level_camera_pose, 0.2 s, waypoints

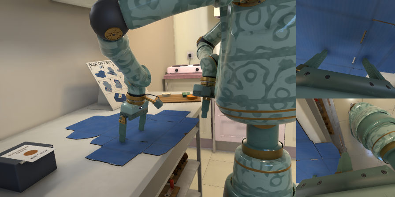R 207 282 910, -22 95 -21, 91 12 -40, 0. L -82 296 806, -19 98 12, -53 0 -85, 110. Base. Camera 1173, -2 21 98, 100 8 0
R552571477478595479591512460000 L480574451481598512447500415110 B500500500

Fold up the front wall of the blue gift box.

R551571478479595479591512460000 L484577458481598510455500411110
